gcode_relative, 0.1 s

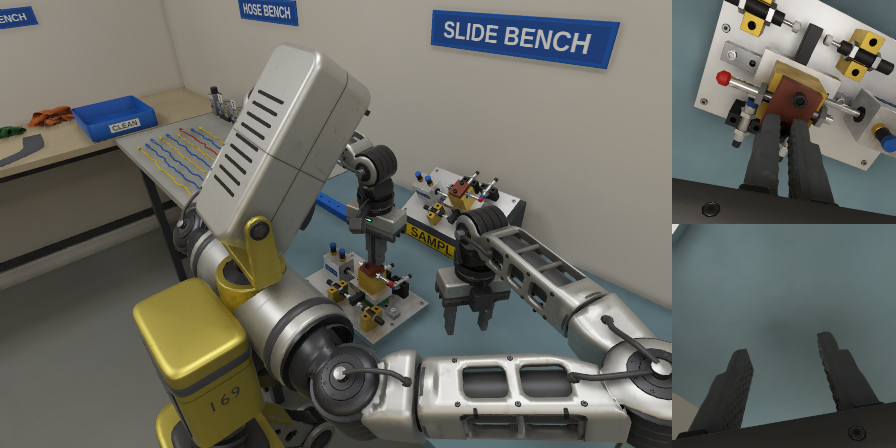R 340 -180 87, 0 0 -100, 85 -53 0, 50. L 321 33 127, 1 1 -100, -20 98 0, 8. Base. Camera -136 -461 659, 49 67 -55, 78 -62 -6

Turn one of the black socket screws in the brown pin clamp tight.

T2 G91 G1 X0.0 Y0.0 Z0.0 A0.0 B0.0 C-12.8 S0.0
